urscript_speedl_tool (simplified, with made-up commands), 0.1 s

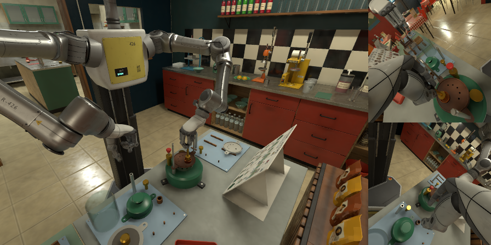R -214 396 491, 0 100 0, 47 0 88, 21, tips 14 25 134, 16 77 136, 7 47 80, -11 43 71. L 17 485 669, -1 100 2, 77 0 64, 6, tips 17 -39 133, 26 -60 135, 7 -62 135, -11 -47 60. Base. Camera 700, 0 48 88, 100 0 0

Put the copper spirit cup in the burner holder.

right: speedl(in_tool([0.000, 0.000, 0.000, 0.00, 0.00, 0.00]), a=5)
right: rq_move(205)
right: set_thumb([0.000, 0.000, 0.000])
right: set_index([0.000, 0.000, 0.000])
right: set_middle([0.000, 0.000, 0.000])
right: set_ring([0.000, 0.000, 0.000])
left: speedl(in_tool([0.010, -0.012, 0.000, 0.03, 0.05, -2.03]), a=5)
left: rq_move(255)
left: set_thumb([0.000, 0.000, 0.000])
left: set_index([0.000, 0.000, 0.000])
left: set_middle([0.000, 0.000, 0.000])
left: set_ring([0.000, 0.000, 0.000])
set_base([0.000, 0.000, 0.00])
